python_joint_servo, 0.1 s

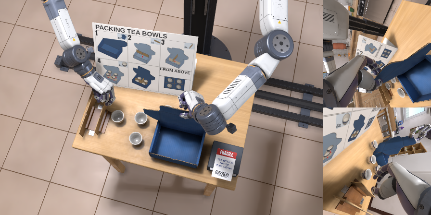R joints 72 75 -104 99 -56 20 78, 528 -348 119, 52 -8 -85, 14 99 0, 22, tips 15 28 124, 24 65 125, 6 65 125, -10 40 66, -22 39 59. L joints 79 8 -72 48 112 -103 -153, 587 -17 264, 9 -56 -83, 99 -6 15, 18, tips 15 -30 124, 24 -64 125, 7 -63 125, -10 -40 66, -21 -39 59. Torso joints 792. Base. Camera 1000 18 1478, -32 -9 -94, -12 99 -5
right.servo_j([1.253, 1.310, -1.808, 1.732, -0.978, 0.349, 1.356])
right.gripper.move(0.022)
right.move_thumb(0.015, 0.028, 0.124)
right.move_index(0.024, 0.065, 0.125)
right.move_middle(0.006, 0.065, 0.125)
right.move_ring(-0.010, 0.040, 0.066)
right.move_little(-0.022, 0.039, 0.059)
left.servo_j([1.376, 0.136, -1.263, 0.831, 1.956, -1.790, -2.675])
left.gripper.move(0.018)
left.move_thumb(0.015, -0.030, 0.124)
left.move_index(0.024, -0.064, 0.125)
left.move_middle(0.007, -0.063, 0.125)
left.move_ring(-0.010, -0.040, 0.066)
left.move_little(-0.021, -0.039, 0.059)
torso.move(0.792)
base.move(0.000, 0.000, 0.000)

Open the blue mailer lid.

right.move_little(-0.021, 0.040, 0.059)
left.gripper.move(0.011)
left.move_thumb(0.015, -0.034, 0.124)
left.move_index(0.024, -0.060, 0.125)
left.move_middle(0.007, -0.058, 0.125)
left.move_little(-0.021, -0.040, 0.059)
